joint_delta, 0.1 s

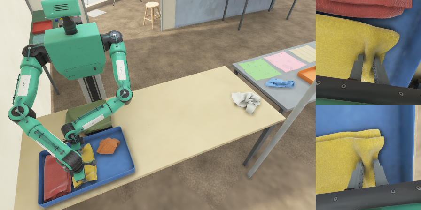R joints 72 16 -92 52 80 -74 -53, 734 -140 807, -1 0 -100, 100 2 -1, 21. L joints 61 -4 -86 69 61 -85 -16, 546 -145 807, 0 0 -100, -100 -2 0, 21. Torso joints 688. Base. Camera 1323 112 1870, -66 23 -72, 35 94 -2

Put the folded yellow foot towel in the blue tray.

R498492501482501502490509 L500500495503503500504509 B500500500
